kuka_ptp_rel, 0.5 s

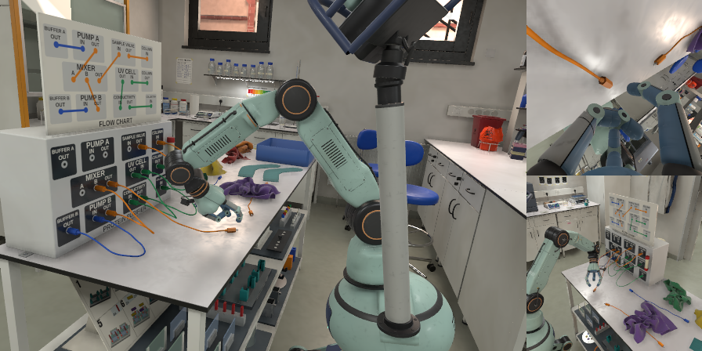R joints -17 22 98 -29 87 152, 371 2 45, -37 -58 -73, -38 -62 69, 43, tips 0 28 101, 26 15 147, -26 15 146. Torso joints 145. Base. Camera 10 928 455, 27 -93 -25, -95 -29 8

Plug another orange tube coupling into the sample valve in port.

PTP_REL {A1 -0.05, A2 2.11, A3 0.53, A4 -0.74, A5 -3.43, A6 1.78}
GRIP(42.6)
